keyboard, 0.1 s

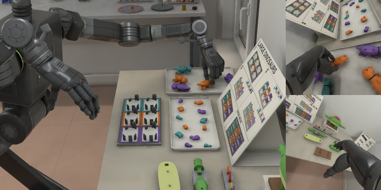R -193 515 946, 0 100 0, 97 0 -25, 96, tips 15 -12 123, 21 106 124, 4 106 125, -13 107 122, -28 104 102. L 247 795 1659, 0 100 0, -44 0 90, 8, tips 15 -29 125, 15 -61 126, 6 -44 74, -10 -40 66, -21 -39 59. Base. Camera 827, -2 46 89, 100 4 0

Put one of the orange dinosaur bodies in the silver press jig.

L> r1 x8 thumb 0 -2 0 index 1 2 0
